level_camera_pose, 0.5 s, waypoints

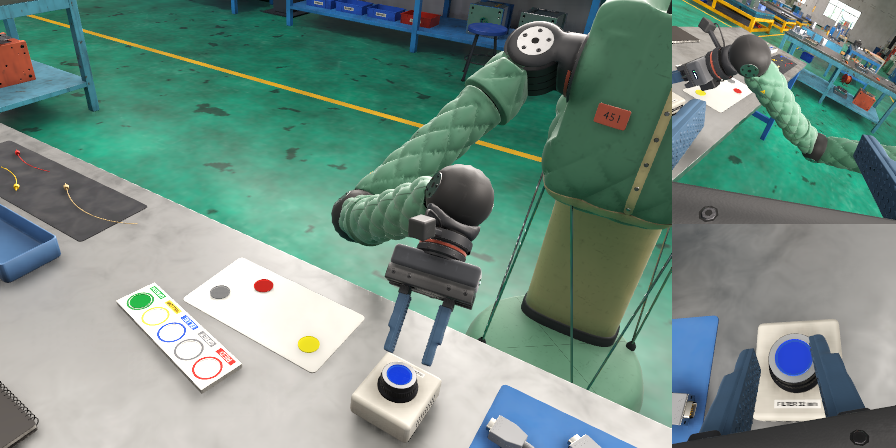R 110 496 473, -32 65 -69, -91 0 42, 38. L 510 305 570, -95 7 32, 30 -21 93, 110. Camera 588, 2 55 83, 100 -4 0
R527624368468565431409500542038 L627576392405507532530479593110

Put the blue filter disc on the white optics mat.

R525629366467565431410500543038
